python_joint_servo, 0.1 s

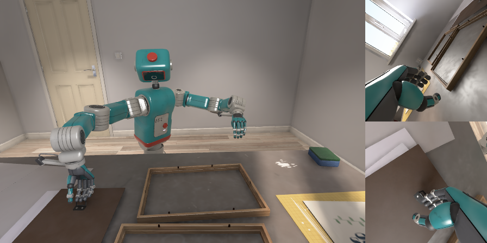R joints 119 64 -114 35 101 -93 -163, 348 -484 50, 39 -44 -81, -54 60 -59, 22, tips 10 15 82, 14 47 83, 3 47 83, -8 47 80, -18 49 72. L joints 87 31 -59 73 93 -50 -24, 503 35 101, 24 -34 -91, -52 74 -42, 27, tips 10 -12 82, 13 -49 83, 2 -49 82, -8 -49 81, -18 -50 72. Torso joints 173. Camera 827 -549 385, -68 66 -32, 70 71 -3
right.servo_j([2.084, 1.120, -1.996, 0.609, 1.765, -1.617, -2.844])
right.gripper.move(0.022)
right.move_thumb(0.010, 0.015, 0.082)
right.move_index(0.014, 0.047, 0.083)
right.move_middle(0.003, 0.047, 0.083)
right.move_ring(-0.008, 0.047, 0.080)
right.move_little(-0.018, 0.049, 0.072)
left.servo_j([1.527, 0.537, -1.029, 1.275, 1.622, -0.876, -0.418])
left.gripper.move(0.027)
left.move_thumb(0.010, -0.012, 0.082)
left.move_index(0.013, -0.049, 0.083)
left.move_middle(0.002, -0.049, 0.082)
left.move_ring(-0.008, -0.049, 0.081)
left.move_little(-0.018, -0.050, 0.072)
torso.move(0.173)

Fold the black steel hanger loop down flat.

right.servo_j([2.056, 1.127, -1.990, 0.617, 1.777, -1.605, -2.843])
left.servo_j([1.527, 0.538, -1.029, 1.277, 1.621, -0.876, -0.416])
